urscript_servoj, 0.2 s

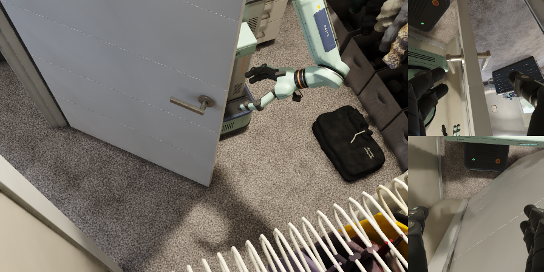R joints -35 6 3 100 -49 105 -83, 400 -95 1221, 0 0 -100, 0 100 0, 152, tips 0 -92 177, 15 90 178, -15 90 178. L joints 14 -14 -95 115 -13 107 75, 52 519 1057, 64 -43 -63, 62 77 12, 104, tips 0 66 177, 15 -60 178, -15 -60 178. Torso joints 486. Camera 507 1096 2197, -20 -38 -90, -92 38 5
servoj([-0.6063, 0.0996, 0.0520, 1.7465, -0.8587, 1.8365, -1.4440]) # right
rq_move(0) # right
set_thumb([0.000, -0.092, 0.177]) # right
set_index([0.015, 0.090, 0.178]) # right
set_middle([-0.015, 0.090, 0.178]) # right
servoj([0.2482, -0.2378, -1.6520, 2.0021, -0.2287, 1.8738, 1.3060]) # left
rq_move(81) # left
set_thumb([0.000, 0.066, 0.177]) # left
set_index([0.015, -0.060, 0.178]) # left
set_middle([-0.015, -0.060, 0.178]) # left
set_torso([0.486])

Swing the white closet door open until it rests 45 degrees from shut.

servoj([0.2535, -0.2351, -1.6484, 2.0032, -0.2267, 1.8731, 1.3039]) # left
rq_move(84) # left
set_thumb([0.000, 0.063, 0.177]) # left
set_index([0.015, -0.061, 0.178]) # left
set_middle([-0.015, -0.061, 0.178]) # left
